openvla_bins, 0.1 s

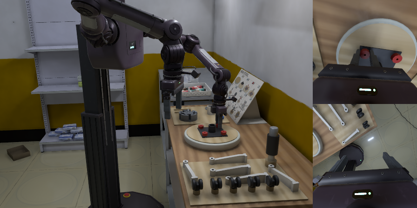R 62 24 1100, 3 95 30, -39 29 -88, 110. L 349 119 1678, 3 95 30, 14 29 -95, 28. Base. Camera 693, -3 -95 -30

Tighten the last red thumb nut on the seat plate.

128 128 128 128 128 128 255 128 128 128 129 169 141 1 128 128 128
